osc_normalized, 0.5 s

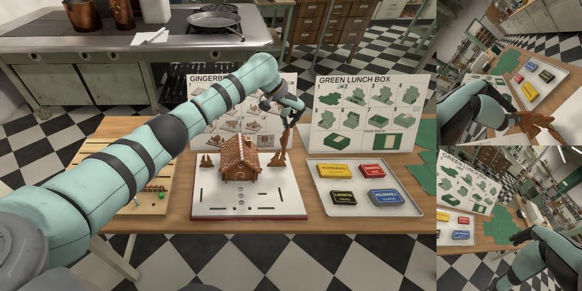R 396 -386 1276, -1 0 -100, 91 -42 -1, 81, tips 13 -10 103, 18 89 104, 3 90 105. L 618 14 1078, 5 -5 -100, -39 92 -7, 0, tips 13 -31 105, 14 -44 106, 5 -38 54. Base. Camera 87 28 1486, 65 27 -71, 37 -93 -1

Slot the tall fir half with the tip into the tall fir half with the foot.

[0.000, 0.000, 0.000, 0.000, 0.000, 0.000, -1.00, 0.000, 0.000, 0.000, 0.000, 0.000, 0.000, 0.000, 0.000, 0.000, -0.055, -0.027, -0.021, 0.027, -0.059, 0.046, 1.00, 0.000, 0.000, 0.000, 0.000, 0.000, 0.000, 0.000, 0.000, 0.000, 0.000, 0.000, 0.000]
